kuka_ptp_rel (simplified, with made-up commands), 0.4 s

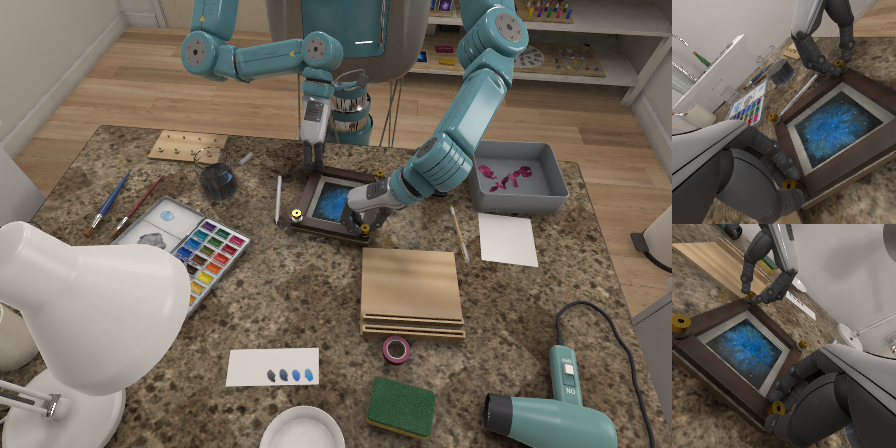R joints 49 14 -72 112 6 -104 81, 433 -22 48, 0 0 -100, 99 -15 0, 11, tips 14 33 124, 25 59 126, 6 60 125. L joints 75 14 -67 41 98 -69 -74, 602 97 50, 0 0 -100, -3 100 0, 10, tips 17 -33 124, 25 -57 125, 6 -61 126. Torso joints 268. Base. Camera 1072 98 672, -60 -8 -80, -12 99 0

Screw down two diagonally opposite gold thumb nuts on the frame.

R: PTP_REL {A1 3.84, A2 9.23, A3 -2.22, A4 4.34, A5 9.58, A6 17.81, A7 -16.00}
R: GRIP(23.4)
R: SET_thumb({thumb_x 0.3, thumb_y -6.0, thumb_z 0.1})
R: SET_index({index_x -0.3, index_y 8.5, index_z -0.3})
R: SET_middle({middle_x 0.0, middle_y 7.2, middle_z 0.2})
L: PTP_REL {A1 -2.92, A2 10.07, A3 -4.37, A4 22.61, A5 -12.22, A6 15.50, A7 37.64}
L: GRIP(22.6)
L: SET_thumb({thumb_x -0.3, thumb_y 5.8, thumb_z 0.3})
L: SET_index({index_x 0.4, index_y -9.5, index_z -0.4})
L: SET_middle({middle_x 0.0, middle_y -6.0, middle_z 0.2})
